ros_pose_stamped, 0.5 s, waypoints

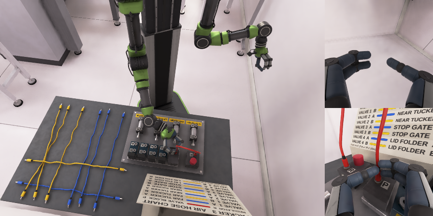R 608 -197 98, 100 -1 -5, 0 -99 11, 0, tips 0 -8 126, 12 7 130, -12 9 130. L 383 479 244, 87 -17 -47, -43 21 -88, 31, tips 0 24 129, 12 -24 130, -12 -24 130. Base. Camera 846 -403 1073, -46 21 -86, 38 92 2
right_pose: {position: {x: 0.6081, y: -0.1972, z: 0.0984}, orientation: {x: 0.725, y: 0.037, z: 0.687, w: 0.042}}
right_gripper: {position: 0.0000}
right_thumb: {thumb_x: 0.0000, thumb_y: -0.0080, thumb_z: 0.1264}
right_index: {index_x: 0.0115, index_y: 0.0072, index_z: 0.1299}
right_middle: {middle_x: -0.0115, middle_y: 0.0092, middle_z: 0.1305}
left_pose: {position: {x: 0.3828, y: 0.4794, z: 0.2443}, orientation: {x: -0.504, y: 0.693, z: -0.376, w: 0.352}}
left_gripper: {position: 0.0307}
left_thumb: {thumb_x: 0.0000, thumb_y: 0.0242, thumb_z: 0.1294}
left_index: {index_x: 0.0115, index_y: -0.0235, index_z: 0.1302}
left_middle: {middle_x: -0.0115, middle_y: -0.0235, middle_z: 0.1302}
base: {forward: 0.0000, left: 0.0000, turn_left: 0.000}

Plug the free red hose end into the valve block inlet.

right_pose: {position: {x: 0.6088, y: -0.1978, z: 0.1007}, orientation: {x: 0.727, y: 0.037, z: 0.684, w: 0.043}}
right_gripper: {position: 0.0182}
right_thumb: {thumb_x: 0.0000, thumb_y: -0.0223, thumb_z: 0.1295}
right_index: {index_x: 0.0115, index_y: 0.0212, index_z: 0.1308}
right_middle: {middle_x: -0.0115, middle_y: 0.0201, middle_z: 0.1305}
left_pose: {position: {x: 0.3846, y: 0.4790, z: 0.2440}, orientation: {x: -0.504, y: 0.694, z: -0.375, w: 0.352}}
left_gripper: {position: 0.0311}
left_thumb: {thumb_x: 0.0000, thumb_y: 0.0244, thumb_z: 0.1295}
left_index: {index_x: 0.0115, index_y: -0.0238, index_z: 0.1303}
left_middle: {middle_x: -0.0115, middle_y: -0.0238, middle_z: 0.1303}
base: {forward: -0.0002, left: 0.0001, turn_left: 0.000}
